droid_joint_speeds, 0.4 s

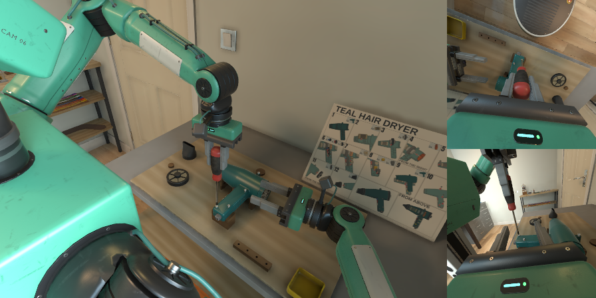R joints 33 60 -42 110 153 -63 95, 471 -176 176, -17 99 0, 99 17 -1, 56. L joints 127 9 -106 108 123 -71 98, 423 -67 250, 0 -1 -100, -16 99 -1, 29. Torso joints 572. Base. Camera 39 -394 651, 64 51 -58, 63 -77 2

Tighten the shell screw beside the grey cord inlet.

[0.00, 0.00, 0.00, 0.00, 0.00, 0.00, 0.00, 0.49, 0.12, -0.04, -0.12, -0.02, 0.12, 0.10, 0.76, 1.00, 0.000, 0.000, 0.000, 0.000]
